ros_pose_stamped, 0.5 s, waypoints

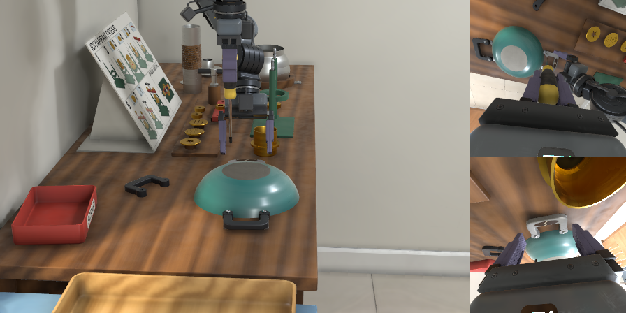R 66 -108 47, 25 43 -87, -86 51 1, 94. L 115 -93 229, 0 0 -100, -51 -86 0, 30. Base. Camera 904 1323 643, -46 -82 -35, -87 49 -1
right_pose: {position: {x: 0.0660, y: -0.1082, z: 0.0472}, orientation: {x: -0.478, y: 0.839, z: 0.131, w: 0.223}}
right_gripper: {position: 0.0939}
left_pose: {position: {x: 0.1148, y: -0.0929, z: 0.2287}, orientation: {x: 0.965, y: -0.264, z: 0.000, w: 0.002}}
left_gripper: {position: 0.0303}
base: {forward: 0.0000, left: 0.0000, turn_left: 0.000}

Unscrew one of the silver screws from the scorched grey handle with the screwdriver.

right_pose: {position: {x: 0.0699, y: -0.1007, z: 0.0249}, orientation: {x: -0.480, y: 0.838, z: 0.126, w: 0.226}}
left_pose: {position: {x: 0.1158, y: -0.0917, z: 0.1862}, orientation: {x: 0.965, y: -0.263, z: 0.000, w: 0.001}}
left_gripper: {position: 0.0002}
base: {forward: -0.0002, left: 0.0002, turn_left: 0.000}
